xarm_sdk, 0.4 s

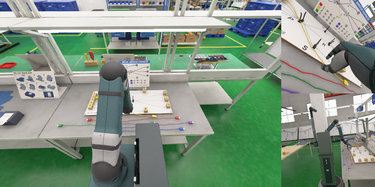R 20 -448 923, 0 0 -100, -12 -99 0, 13, tips 15 27 124, 15 67 126, 7 43 74. Base. Head -92 46. Camera -63 92 1709, -2 -70 -72, -100 3 0
arm.set_servo_cartesian([20.2, -448.1, 923.3, -179.9, 0.1, -6.9])
arm.set_gripper_position(117)
arm.move_thumb(14.9, 27.0, 124.2)
arm.move_index(15.1, 67.2, 125.7)
arm.move_middle(6.5, 43.1, 73.7)
base.move(0.0, 0.0, 0.0)
head.move(-91.7, 45.7)

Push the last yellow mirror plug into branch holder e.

arm.set_servo_cartesian([20.3, -448.1, 923.3, -179.9, 0.0, -6.8])
arm.move_thumb(15.1, 26.9, 124.2)
arm.move_index(14.9, 66.9, 125.7)
arm.move_middle(5.7, 43.3, 73.4)
base.move(-112.2, -0.1, 0.1)
head.move(-91.5, 45.7)
